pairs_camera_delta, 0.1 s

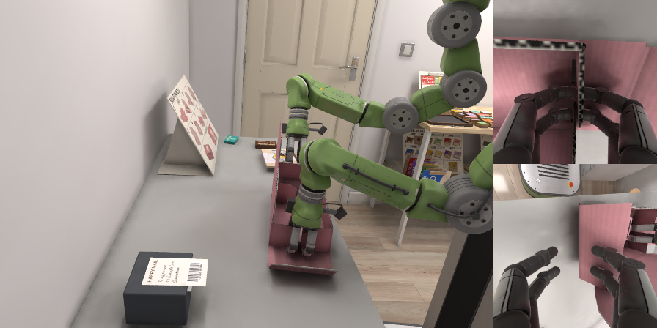R 149 10 1123, -9 99 -6, -5 -7 -100, 50, tips 18 -33 147, 18 33 146, -18 33 146, -18 -33 147. L 123 212 891, -16 90 41, -8 40 -91, 0, tips 18 11 128, 18 -4 128, -18 -7 130, -18 7 130. Base. Camera 543, 6 -91 -40

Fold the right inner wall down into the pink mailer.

R: position x=-2 y=+12 z=-16 rotation rx=-1.8 ry=+0.3 rz=+0.3 grip=-1 thumb thumb_x=+0 thumb_y=+1 thumb_z=+1 index index_x=+0 index_y=+1 index_z=+0 middle middle_x=+0 middle_y=+1 middle_z=+0 ring ring_x=+0 ring_y=+0 ring_z=+0 | L: position x=+1 y=+9 z=+3 rotation rx=-0.1 ry=+0.1 rz=+0.1 thumb thumb_x=+0 thumb_y=-6 thumb_z=-2 index index_x=+0 index_y=+9 index_z=-4 middle middle_x=+0 middle_y=+10 middle_z=-6 ring ring_x=+0 ring_y=-9 ring_z=-5 | base forward=+0 left=+0 turn_left=+0.0
